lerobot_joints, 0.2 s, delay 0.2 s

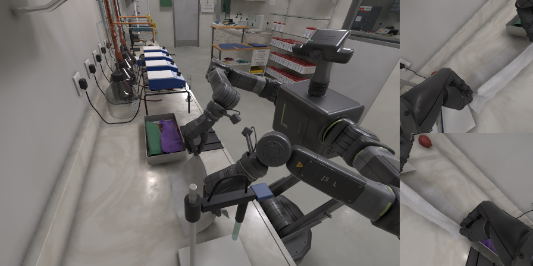R joints 116 12 -92 91 -109 80 -104, 542 52 97, 3 1 -100, 99 11 3, 0, tips 16 36 125, 22 49 125, 5 47 125, -13 47 122, -28 49 109. L joints 116 61 -92 107 77 -71 42, 539 268 96, 3 -1 -100, -99 12 -3, 0, tips 14 -35 125, 22 -48 125, 4 -48 125, -12 -47 121, -27 -49 109. Torso joints 208. Base. Camera 675 561 547, -23 -79 -57, -96 26 2
{"right_j1.pos": 115.9, "right_j2.pos": 11.8, "right_j3.pos": -92.0, "right_j4.pos": 90.9, "right_j5.pos": -109.3, "right_j6.pos": 80.3, "right_j7.pos": -104.4, "right_grip.pos": 0, "right_thumb_x.pos": 16.0, "right_thumb_y.pos": 35.7, "right_thumb_z.pos": 125.3, "right_index_x.pos": 21.7, "right_index_y.pos": 49.0, "right_index_z.pos": 125.2, "right_middle_x.pos": 4.5, "right_middle_y.pos": 47.2, "right_middle_z.pos": 125.1, "right_ring_x.pos": -12.7, "right_ring_y.pos": 47.3, "right_ring_z.pos": 121.9, "right_little_x.pos": -27.9, "right_little_y.pos": 49.0, "right_little_z.pos": 109.4, "left_j1.pos": 115.6, "left_j2.pos": 60.9, "left_j3.pos": -91.6, "left_j4.pos": 107.2, "left_j5.pos": 77.3, "left_j6.pos": -71.3, "left_j7.pos": 42.4, "left_grip.pos": 0, "left_thumb_x.pos": 14.4, "left_thumb_y.pos": -34.9, "left_thumb_z.pos": 124.7, "left_index_x.pos": 21.6, "left_index_y.pos": -48.1, "left_index_z.pos": 124.9, "left_middle_x.pos": 4.1, "left_middle_y.pos": -47.9, "left_middle_z.pos": 125.0, "left_ring_x.pos": -12.1, "left_ring_y.pos": -47.2, "left_ring_z.pos": 121.2, "left_little_x.pos": -27.4, "left_little_y.pos": -48.9, "left_little_z.pos": 109.0, "t1.pos": 208.3, "forward.pos": 0.0, "left.pos": 0.0, "turn_left.pos": 0.0}

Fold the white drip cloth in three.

{"right_j1.pos": 118.4, "right_j2.pos": 11.0, "right_j3.pos": -90.2, "right_j4.pos": 85.6, "right_j5.pos": -106.7, "right_j6.pos": 81.3, "right_j7.pos": -109.6, "right_grip.pos": 0, "right_thumb_x.pos": 16.6, "right_thumb_y.pos": 50.1, "right_thumb_z.pos": 120.7, "right_index_x.pos": 20.3, "right_index_y.pos": 41.2, "right_index_z.pos": 122.3, "right_middle_x.pos": 3.8, "right_middle_y.pos": 44.6, "right_middle_z.pos": 123.7, "right_ring_x.pos": -12.6, "right_ring_y.pos": 48.0, "right_ring_z.pos": 121.8, "right_little_x.pos": -27.8, "right_little_y.pos": 49.0, "right_little_z.pos": 109.4, "left_j1.pos": 117.8, "left_j2.pos": 57.4, "left_j3.pos": -89.4, "left_j4.pos": 101.5, "left_j5.pos": 80.1, "left_j6.pos": -74.3, "left_j7.pos": 39.3, "left_grip.pos": 0, "left_thumb_x.pos": 16.1, "left_thumb_y.pos": -49.0, "left_thumb_z.pos": 120.3, "left_index_x.pos": 20.4, "left_index_y.pos": -40.9, "left_index_z.pos": 122.2, "left_middle_x.pos": 4.6, "left_middle_y.pos": -45.6, "left_middle_z.pos": 123.1, "left_ring_x.pos": -12.0, "left_ring_y.pos": -47.0, "left_ring_z.pos": 121.2, "left_little_x.pos": -27.9, "left_little_y.pos": -48.4, "left_little_z.pos": 108.7, "t1.pos": 208.3, "forward.pos": -0.1, "left.pos": 0.0, "turn_left.pos": 0.0}
